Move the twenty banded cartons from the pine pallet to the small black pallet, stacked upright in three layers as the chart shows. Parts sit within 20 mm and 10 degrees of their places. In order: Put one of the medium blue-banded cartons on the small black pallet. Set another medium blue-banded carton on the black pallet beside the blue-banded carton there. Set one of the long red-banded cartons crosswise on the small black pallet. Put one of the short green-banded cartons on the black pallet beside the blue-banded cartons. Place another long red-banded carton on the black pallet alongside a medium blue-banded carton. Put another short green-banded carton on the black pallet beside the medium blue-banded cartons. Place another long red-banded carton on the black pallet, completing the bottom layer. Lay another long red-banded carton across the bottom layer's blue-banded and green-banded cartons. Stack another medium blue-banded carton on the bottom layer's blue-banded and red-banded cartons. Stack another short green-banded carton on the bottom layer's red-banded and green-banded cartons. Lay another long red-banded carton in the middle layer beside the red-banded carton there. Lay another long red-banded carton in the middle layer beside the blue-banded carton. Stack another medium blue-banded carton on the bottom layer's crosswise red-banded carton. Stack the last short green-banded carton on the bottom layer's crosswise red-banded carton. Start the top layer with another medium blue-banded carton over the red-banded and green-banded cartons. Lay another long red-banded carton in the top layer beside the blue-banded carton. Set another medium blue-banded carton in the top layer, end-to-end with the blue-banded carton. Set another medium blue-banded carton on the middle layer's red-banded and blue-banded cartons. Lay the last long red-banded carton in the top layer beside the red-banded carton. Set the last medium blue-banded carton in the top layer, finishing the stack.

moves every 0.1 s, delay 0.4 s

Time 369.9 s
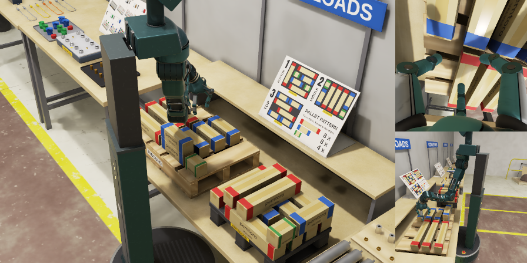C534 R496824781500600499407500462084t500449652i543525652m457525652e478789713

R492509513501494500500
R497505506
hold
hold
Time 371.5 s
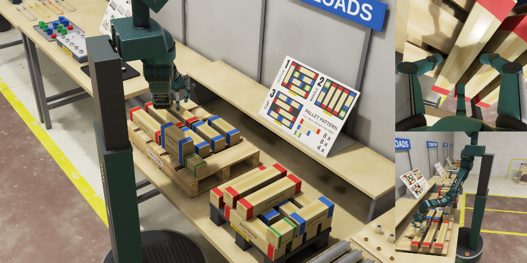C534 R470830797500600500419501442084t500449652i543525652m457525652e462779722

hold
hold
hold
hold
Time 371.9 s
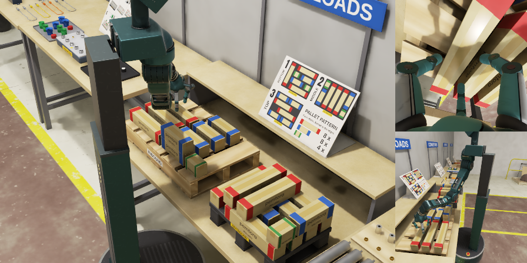C534 R472831797500600500419500442084t500449652i543525652m457525652e459779721

R504505502t500499500i502501500m498501500
R504510502t500494500i506503500m494503500
R503518501500499500500
R502522501
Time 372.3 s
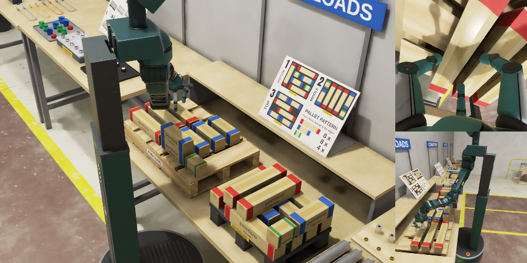C534 R470831797500600500419500442084t500449652i543525652m457525652e459779721

R501520500
R501514501
R500507500
hold
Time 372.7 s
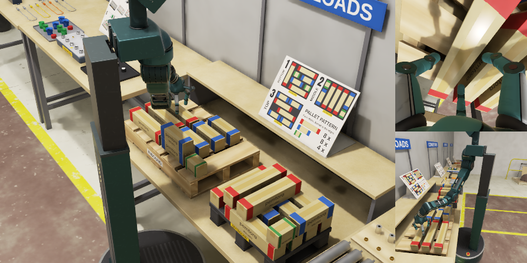C534 R471836798500600500419500441094t500444652i548528653m452528652e460779721

hold
R500500500t500506500i495497500m505497500
Rt500512500i490494500m510494500
Rt500512500i490494500m511494500
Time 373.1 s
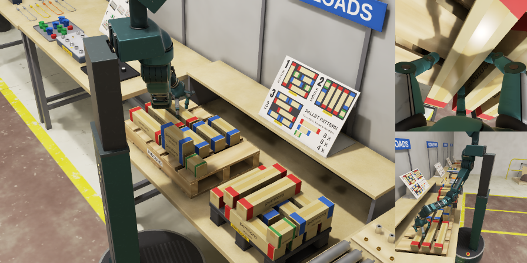C534 R472841798500600500419500441096t500444652i549528652m451528652e460779722

Rt500512500i490494500m499501500
Rt500499500i490494500
Rt500499500i489494500
Rt500501500i497498500m501500500
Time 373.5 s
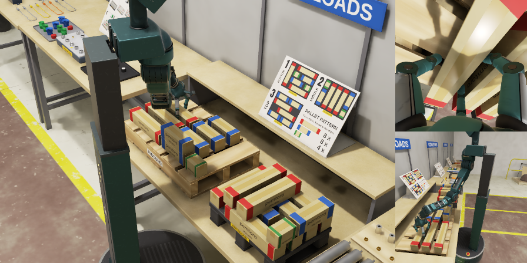C534 R471841798500600500419500441083t500451652i544525653m456525652e460779721

Rt500511498i495497498m511494499
Rt500519496i488492496m520488497
Rt500523494i480488493m524486494
R500496500t500522495i480488494m519489495
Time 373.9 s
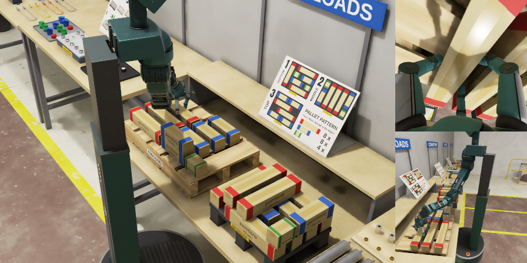C534 R472841798500600500419500441081t500451653i538522653m454527652e460779721

R500490500t500521496i482488495m516490496
R500479500i485489495m511492497
R500469500i486489495m511492497
R500461499t500523495i488489495m510492497
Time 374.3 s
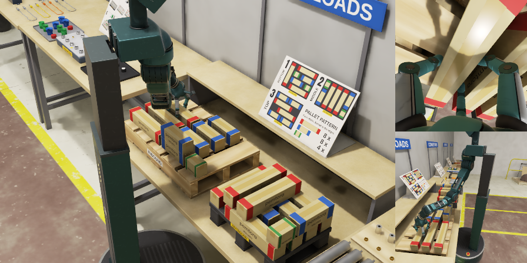C534 R472841798500600500419500441071t500452652i535520652m463521652e460779721

R501459498500501500500i488488496m510491498
R508462489500504500500i489488496m509490497
R518470475500509500500i489487496m509490497
R527478462499513500500i490486496m509489497
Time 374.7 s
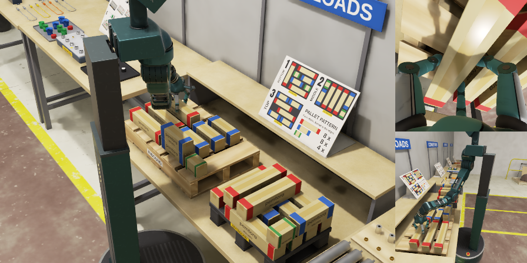C534 R472832798500600500419500441069t500451653i534519652m465520651e460779721

R531485455499513500500i490486496m508489497
R533490453499512500500i490485496m508488497
R533493453499511500500i491485496m507488497
R533494453499511500500i491484496m507488497
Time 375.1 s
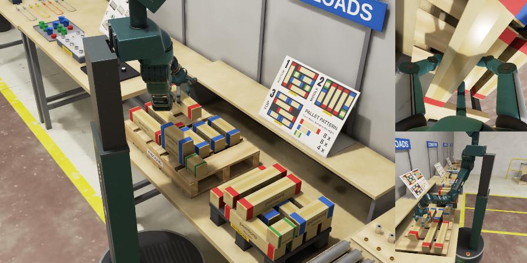C534 R476818791500600501415500448069t500451653i534519652m465520651e461781720

R533495452500511499500i492484496m507488497
R533496452500511499500i492484496m506487497
R532496452499511500500i492484496m506487497
R532495452499511500500i493483496m505487498
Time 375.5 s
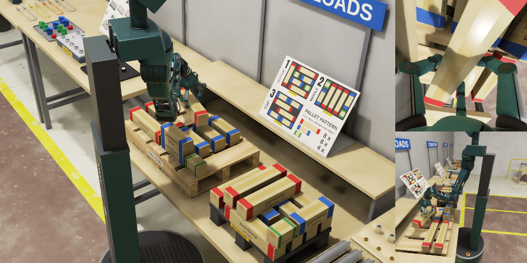C534 R489814772499600500407499463069t500451653i534519652m465520651e466788709

R532495452499510499500i493483496m505487498
R531496452499510499500i493483496m504487498
R531496451499511500500i493484496m504486497
R531495452499511500500i493484496m504486497
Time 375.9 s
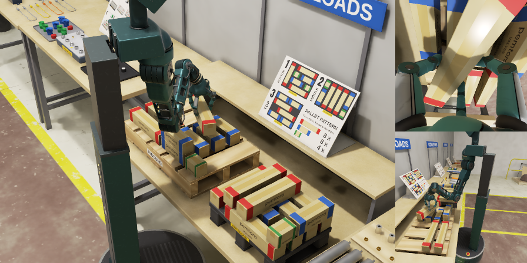C534 R502813752499600501402499478069t500451653i534520652m465520651e471793698

R531494452499511499500i493484496m504485497
R530494452499511499500i493484496m503485498
R530493452500511499500i493484496m503485498
R530493451500511499500i493484496m503485498
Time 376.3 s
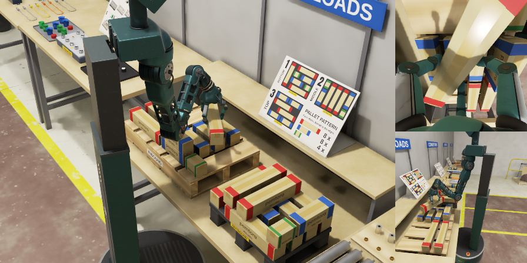C534 R515811732499600501400499493069t500451653i534520652m465520651e474796688

R529493451499511499500i493484496m503485498
R529493451499511500500i493484496m503485498
R528492451499511500500i493484497m503485498
R528492451499511499500i493484497m503485498
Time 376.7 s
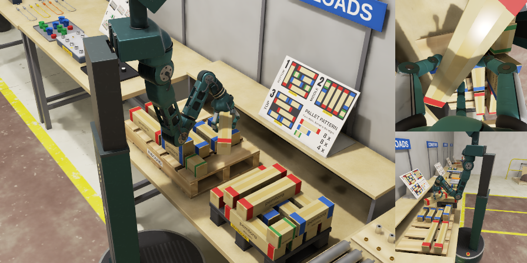C534 R527809713499600501400499509069t500451653i534520651m465520651e477797681

R528492451499511499500i493484497m503485498
R528492451499511499500i493484496m503485498
R528492450499511499500i493484496m503485498
R527494450499511499500i493484496m503485498
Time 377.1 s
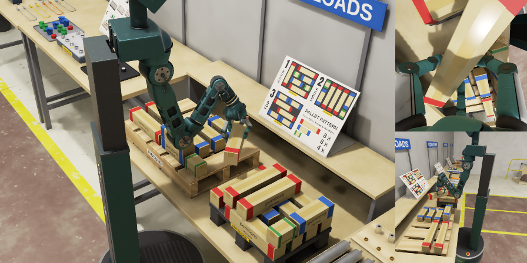C534 R539806692499600501403499525069t500451653i534520652m465520651e482797676

R527495450499511499500i493484496m503485498
R526496450500512500500i493484496m503485498
R527496450500512499500i493484496m503485498
R526496450499511499500i493484497m503485498
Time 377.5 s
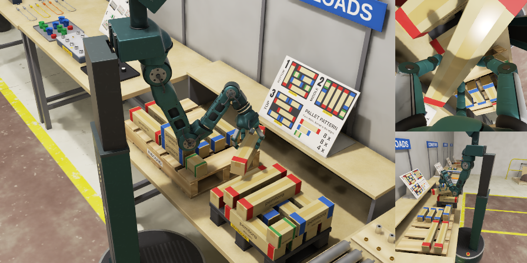C534 R550804671499600501408499540069t500451653i534520651m465520651e490795671

R526496450499511499500i493484497m503485498
R525497450499511499500i493484497m503485498
R525498450499511499500i493484496m503485498
R525499450499511499500i493484496m503485498
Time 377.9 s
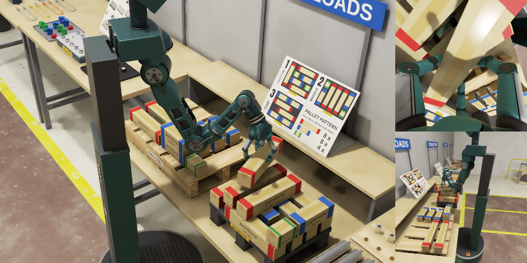C534 R561803650499600501416499554069t500451653i534520651m465520651e499792664

R525501451499512499500i493484496m503485498
R522504456499512499500i493484496m503485498
R518507464498511499500i493484496m503486498
R513508475498509498500i493484496m503486498
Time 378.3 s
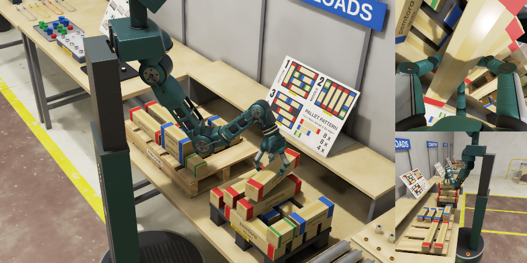C534 R571802629499600501426499567069t500451653i534520652m465520651e507786655

R508508485498506498500i493484496m503486498
R504505493499504498500i493484497m503486498
R502502498499502499500i493484497m503486498
Ri493484496m502486498
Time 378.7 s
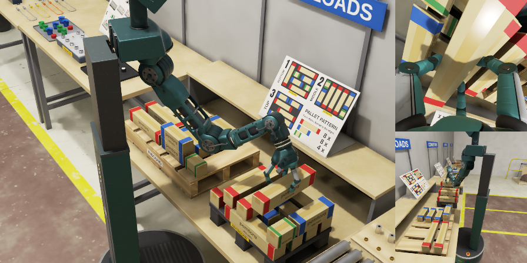C534 R580805612499600500437499578069t500451653i534520651m465520651e514780646

Ri492484496m502486498
Ri492484496m502486498
R500501500i493484496m502486498
R500507500i493484496m502486498
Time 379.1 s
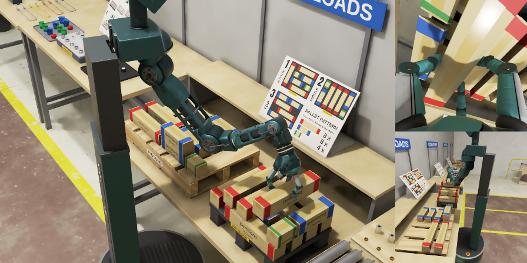C534 R581808609501600499441501581069t500451653i534520652m465520651e515779645

R499516501i492484496m502486498
R499524501i493484496m502486498
R499529501i493484496m502486498
R499530500i492484496m502486498
R500525500i492484496m502486498
